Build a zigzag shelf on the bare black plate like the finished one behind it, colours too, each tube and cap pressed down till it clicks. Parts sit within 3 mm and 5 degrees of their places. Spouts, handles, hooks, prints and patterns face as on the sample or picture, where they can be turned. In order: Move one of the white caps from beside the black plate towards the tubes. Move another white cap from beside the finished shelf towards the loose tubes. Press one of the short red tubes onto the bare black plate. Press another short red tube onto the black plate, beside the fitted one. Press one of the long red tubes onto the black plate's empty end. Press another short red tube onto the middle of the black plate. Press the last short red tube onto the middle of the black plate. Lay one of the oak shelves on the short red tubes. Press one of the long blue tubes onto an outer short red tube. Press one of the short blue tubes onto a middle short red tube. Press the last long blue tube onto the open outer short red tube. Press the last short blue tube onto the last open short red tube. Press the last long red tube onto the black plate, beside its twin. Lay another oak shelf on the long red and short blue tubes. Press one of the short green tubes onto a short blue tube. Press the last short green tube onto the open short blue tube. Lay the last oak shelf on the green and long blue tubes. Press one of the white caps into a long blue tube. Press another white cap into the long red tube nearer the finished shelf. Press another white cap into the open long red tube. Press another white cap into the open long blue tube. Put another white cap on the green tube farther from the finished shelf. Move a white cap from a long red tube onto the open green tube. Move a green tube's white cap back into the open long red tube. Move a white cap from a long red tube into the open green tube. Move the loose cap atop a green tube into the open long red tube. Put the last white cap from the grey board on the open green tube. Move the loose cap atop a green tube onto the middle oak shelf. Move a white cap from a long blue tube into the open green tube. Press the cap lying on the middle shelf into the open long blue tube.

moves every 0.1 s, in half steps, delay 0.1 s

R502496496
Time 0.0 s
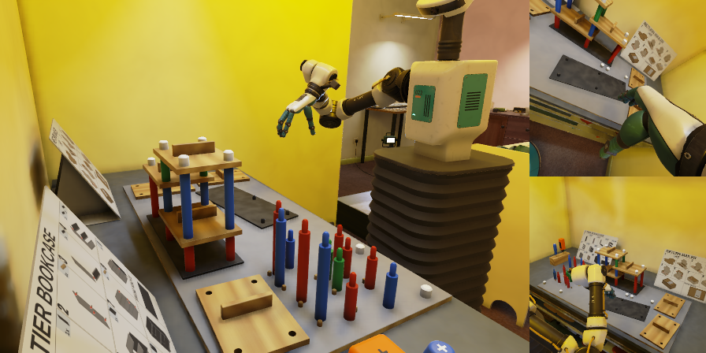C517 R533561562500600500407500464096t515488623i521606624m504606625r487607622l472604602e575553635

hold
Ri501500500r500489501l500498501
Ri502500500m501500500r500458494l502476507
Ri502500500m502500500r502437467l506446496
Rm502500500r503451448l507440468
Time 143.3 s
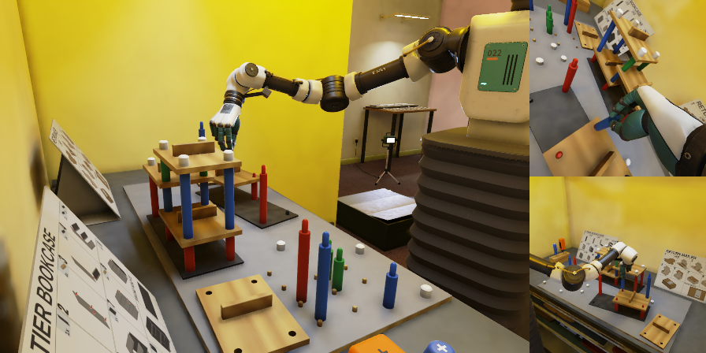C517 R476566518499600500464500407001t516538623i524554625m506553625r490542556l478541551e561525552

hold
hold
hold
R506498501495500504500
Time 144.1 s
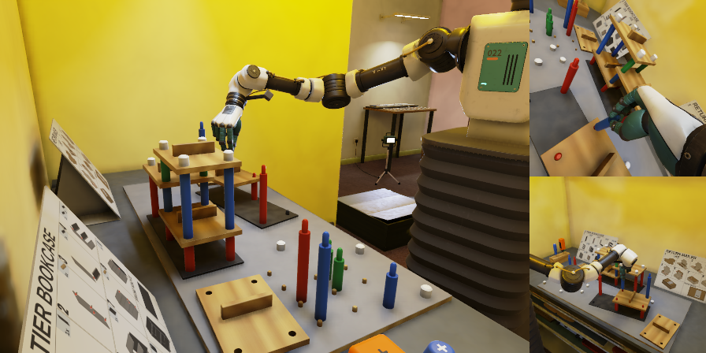C517 R476567518496600495465493407001t516538623i524554625m506553625r490542556l478541551e563524556

R505512498
R504514497
R503512499
R503506499
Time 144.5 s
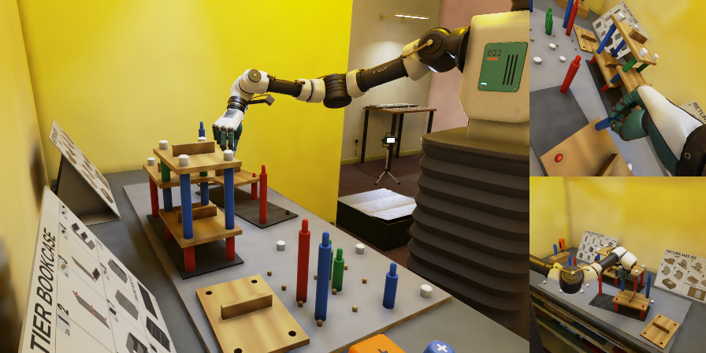C517 R477570518494600493465491407001t516538623i524554625m506553625r490542556l478541551e564524558

hold
hold
hold
R504508497
R504518497
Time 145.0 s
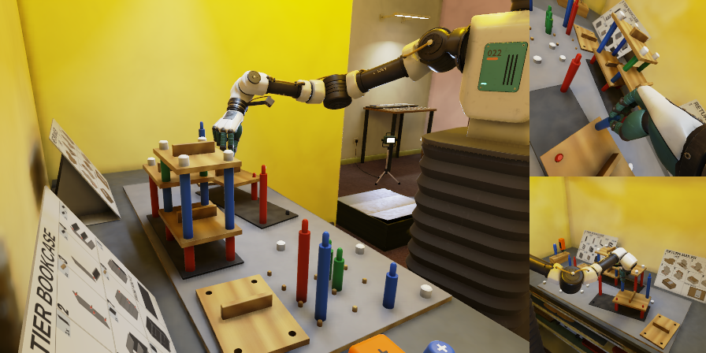C517 R477571518494600493465491407001t516538623i524554625m506553625r490542556l478541551e564524557

R503522499
R504528500500500500500
R504528502
R504526502
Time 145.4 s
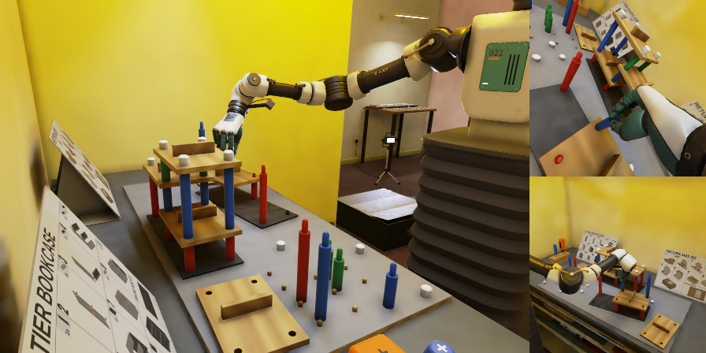C517 R477573518493599492465490407000t516538623i524554625m506553625r490542556l478541551e564526556

R502516501
R502506501
R503494499
R504486500
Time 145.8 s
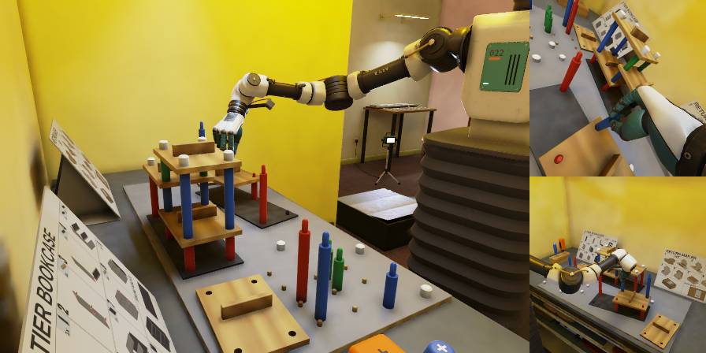C517 R476572518493599492465490407000t516538623i524554625m506553625r490542556l478541551e564525556

R505486498
R505486498
Rm499491495r500501500
hold
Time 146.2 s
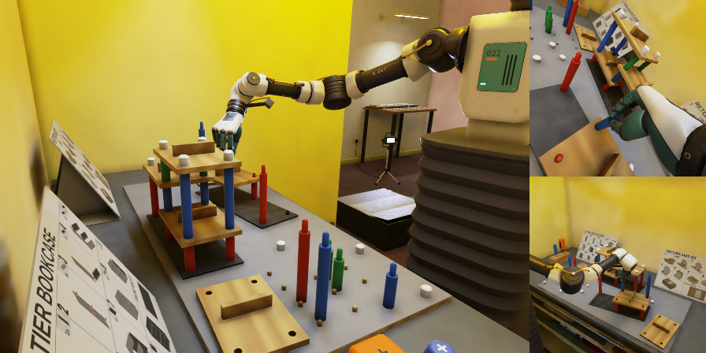C517 R476572518494600493465491407001t516538623i524554626m506554625r490542556l478541551e564525557

Rt501511497i498493498m500493497
R504492500t500504499i499498499m500498499r500499500
R504496500t500499500i500501500m500502500
Rt500497500i500503500m500504500
R505494498t500495500i500505500m500505500
R504486500t500486500i501513499m501516499r500499504l500500503
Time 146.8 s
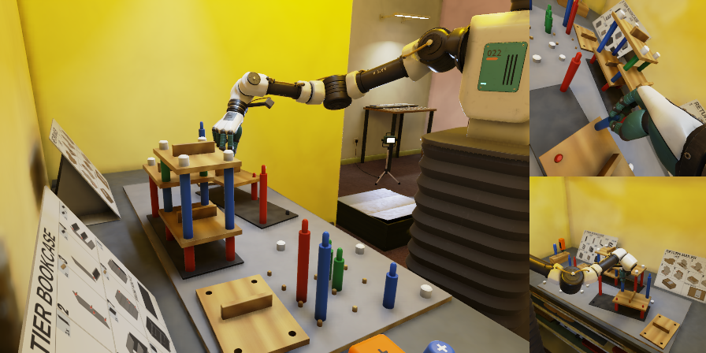C517 R476572518494600493465491407005t516536624i524556626m506556626r490542556l478541551e564525557

R504476500t499490500i499514499m501516499l500499503
R505464498i499509500m500509500r500499507l501498506
R505452494i499502500m500501500l500499503
R511448474501494498500r500499504l500500503
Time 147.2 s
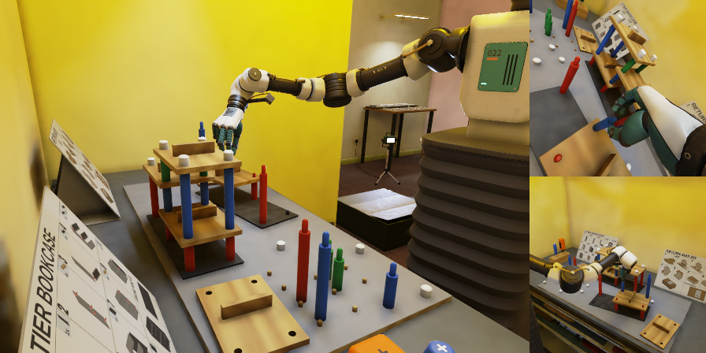C517 R477567518494600493465491407030t515525624i524570625m506572625r490541561l478540555e564522559

R520452449504488497500t500499501m500498500r500500502l500500502
R529466423505482496500r500500502
R535478408506478497500
R536488397506476497500l501500501
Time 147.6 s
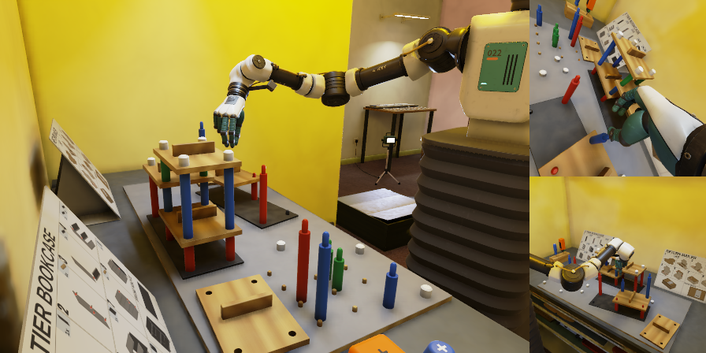C517 R480559509496600494472494404030t515524624i524569625m506569625r490540565l478540558e562523556

R536494397504476497500
R536498397501476498500
R537498400503478499500l500499501
R539498401503478499500
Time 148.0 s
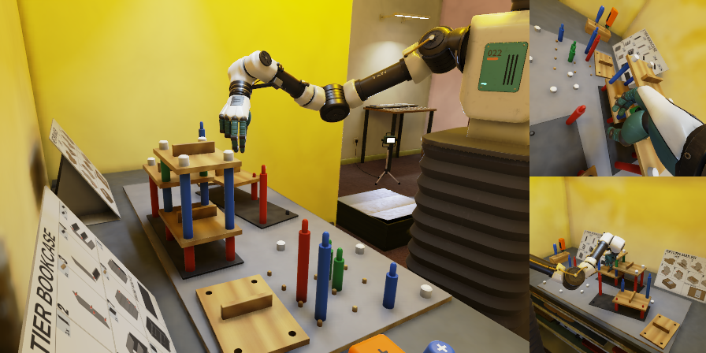C517 R488558487499600497489497401030t515524625i524569625m506569625r490540566l479540559e559533540

R539498401503478499500
R540500399500478500500
R540500399500478500500
R539500401500478500500
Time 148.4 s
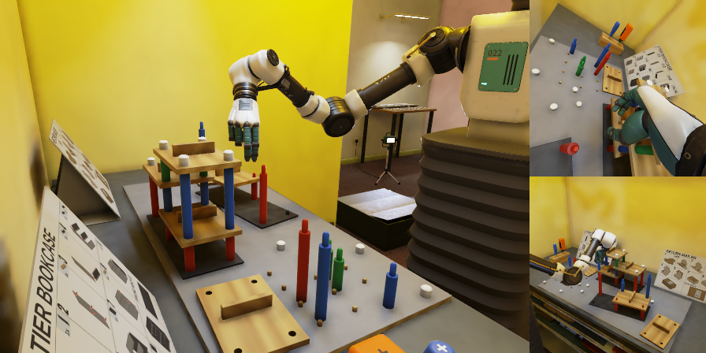C517 R495558466500600498506498400030t515524625i524569625m506569625r490540566l478539560e558541520

R540500399499478502500
R539500401499480502500
R538502402499480502500
R538504402498478499500
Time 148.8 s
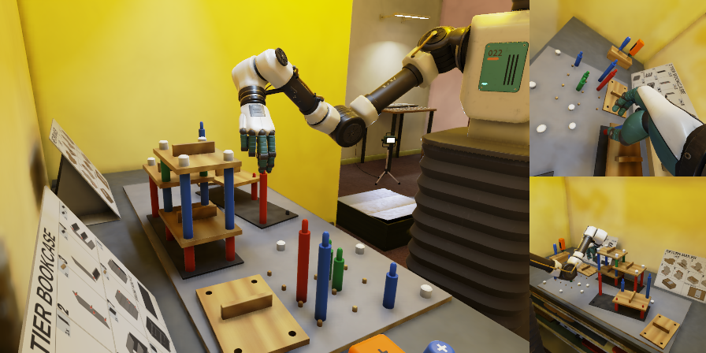C517 R503559445499600498522498402030t515524625i524569625m506569625r490540566l478539560e560544499

R539504401498478499500
R540502399500480500500
R540504401500480500500
R544504403500478500500
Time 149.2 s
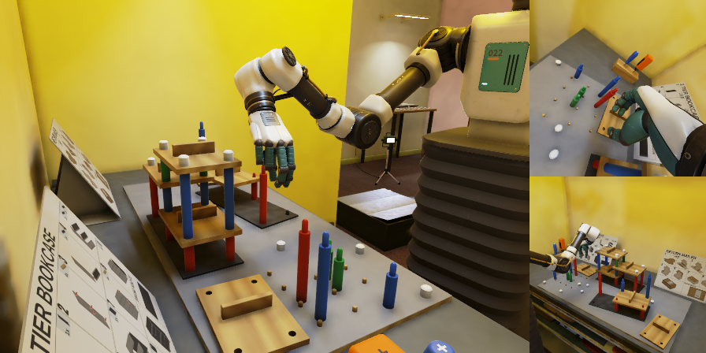C517 R511560423501600498537498407030t515524625i524569625m506569625r490540566l478539560e564541479

R545504406502476501500
R547504405502476501500
R548504408502478501500
R547506419501480503500
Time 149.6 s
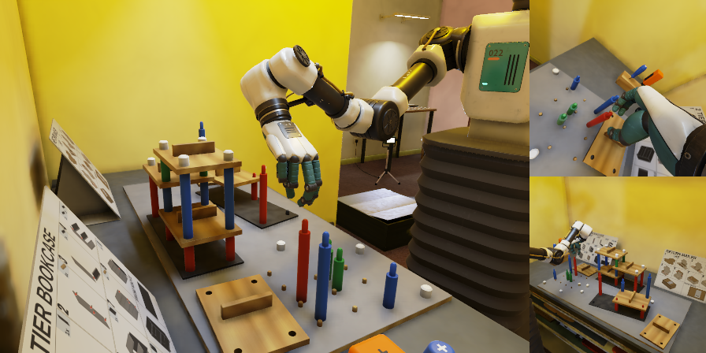C517 R520562403501600499552498415030t515524625i524569625m506569625r490540566l478539560e569533462

R541508435501484503500
R530508455499490502500
R519504472499494502500
R510500489
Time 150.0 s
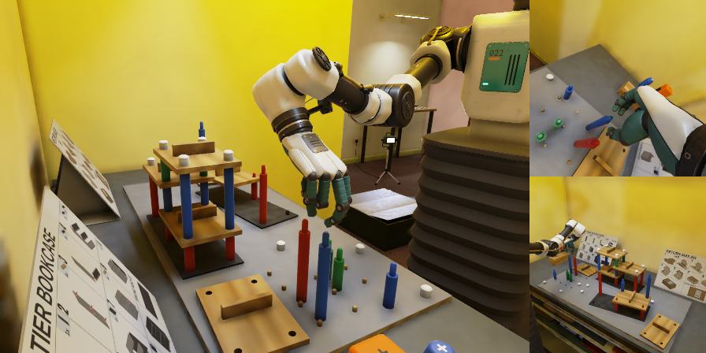C517 R528564388500600500562500422030t515524625i524569625m506569625r490540566l478539560e573524453

hold
hold
hold
R503508499t500504500i500496500m500497500
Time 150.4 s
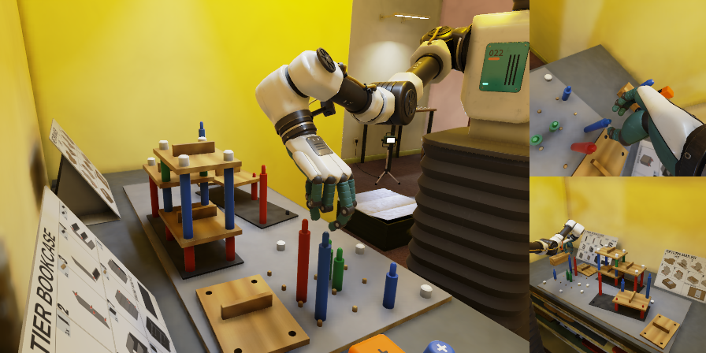C517 R529565387500600500563500422030t515524625i524569625m506569625r490540566l478539560e573524452

R503520499t501506499i500498500m500498500l500500499
R504530502t500503500i500497500m500497500l501500500
R504532502t500505499l500500499
R503528499t500503500i500496500m500496500l500501500
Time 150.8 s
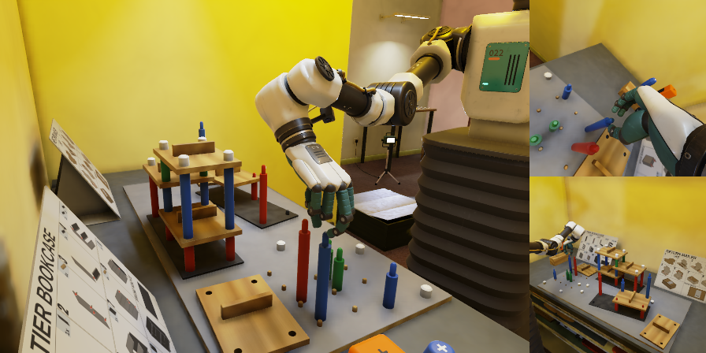C517 R529569387500600500563500422023t515528624i524567625m506567625r490540566l479539559e573524452

R503520499t500504500i500496500m500495500
Rt500503500i500496500l500500501
Rt500503500i500495500m500495500
R504496500t500504500i500495500m500495500
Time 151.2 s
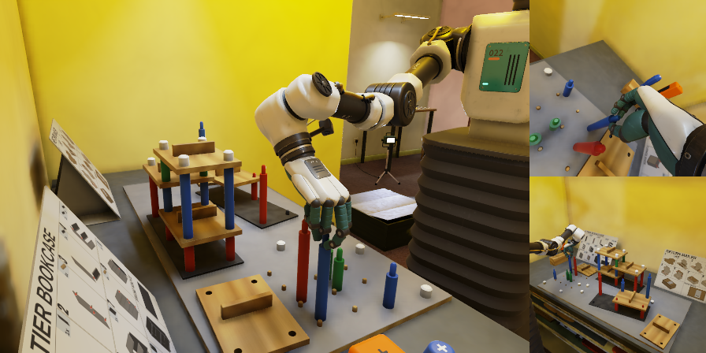C517 R529574387500600500563500422014t515532624i524562625m506562625r490540566l478539559e573524452

Ri500495500m500495500
Rt500504500i500495500m500495500
Rt500504500i500495500m500495500
Rt500501500i500499500m500499500
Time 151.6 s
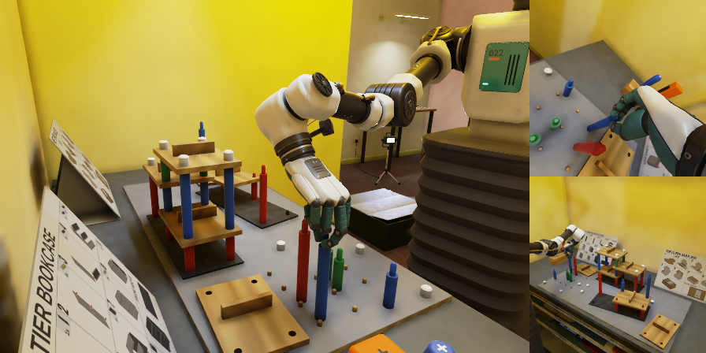C517 R529574387500600500563500422005t515536624i524557626m506556625r490540566l478539560e573524452

Rt500508497i499497498m500497498r500500499l501500499
Rt501515494i498494497m499495496r500500497l501500497
Rt502517494i498492497m499493496
Ri498492497r500500497l501500497
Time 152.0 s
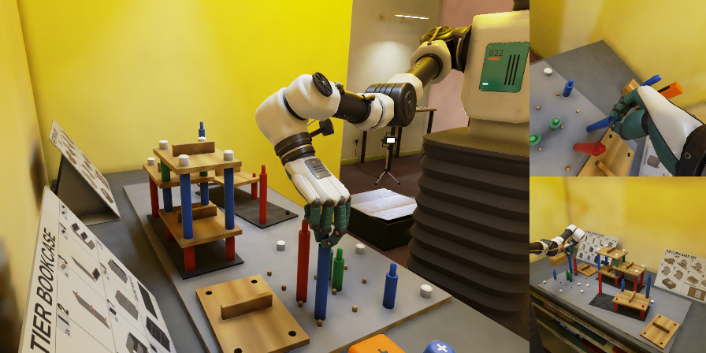C517 R529574387500600500563500422003t515537624i524556625m506555625r490540565l479539559e573524452

Rt501514495i498491497m500492497r500500497l501501497
Rt501514495m500493497
Rr500500497l500500498
Rl500500498
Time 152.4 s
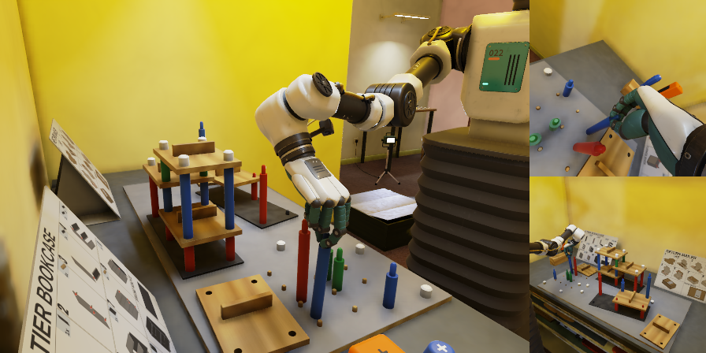C517 R529574387500600500563500422001t516539624i524555625m506554625r490540561l479540555e573524452

Rr500501497l500500498
hold
Rt501515494r500501498l500501498
hold
hold
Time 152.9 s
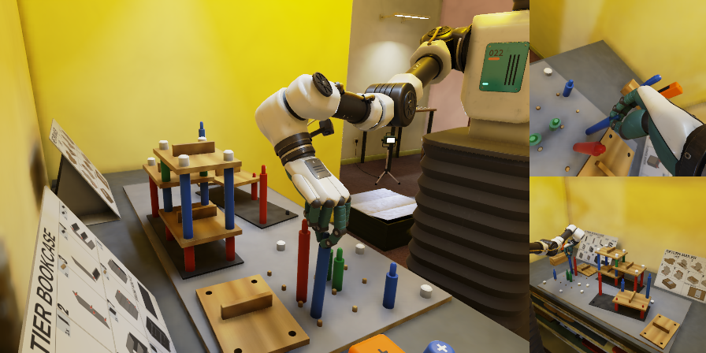C517 R529574387500600500563500422001t516539624i524555626m506554625r490541557l479540552e573524452

R504486500r499501499l500501499
R504474500
R506458505501502498500
R508448511502508496500
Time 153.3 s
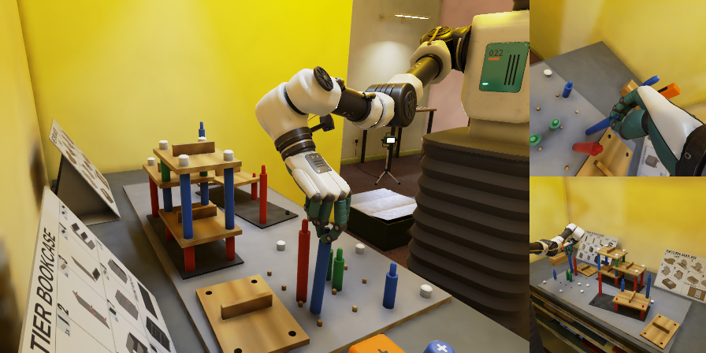C517 R529571387500600500563500422001t516539624i524556626m506554625r490542556l478542551e573525452

R509448523501520494500
R510454537502528492500
R509464548503534490500
R505472550502536492500
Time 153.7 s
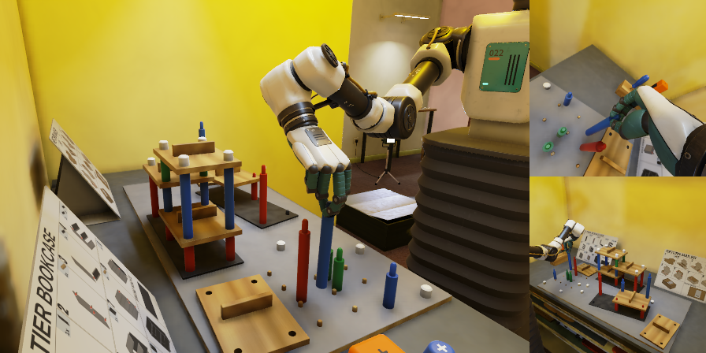C517 R531561393505600500550498413001t516539624i524556626m506554625r490542556l478542551e575532455

R497478553501538494500
R490480553500538496500
R484484557501538498500
R481486558502536501500
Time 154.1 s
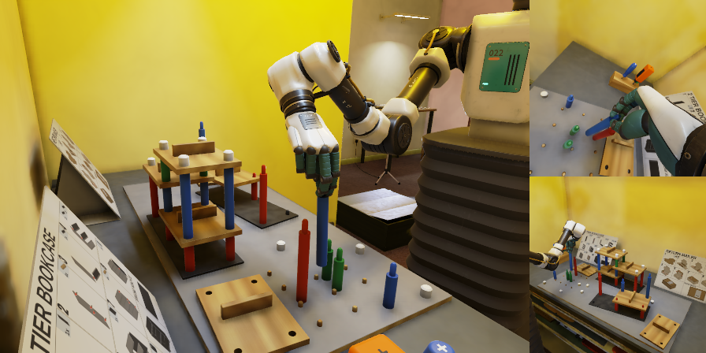C517 R529557404509600498523496403001t516539624i524556626m506554625r490542556l478542551e577543463

R477486560501538503500
R476486559501538503500
R475486561503538504500
R472486562503536504500
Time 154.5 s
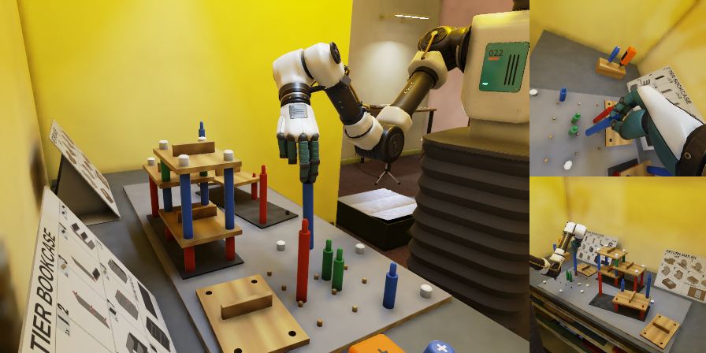C517 R523555417507600497495497400001t516539624i524556626m506554625r490542556l478542551e577550473

R471486564503538504500
R471486564503538504500
R469486563503538504500
R469486563503536504500
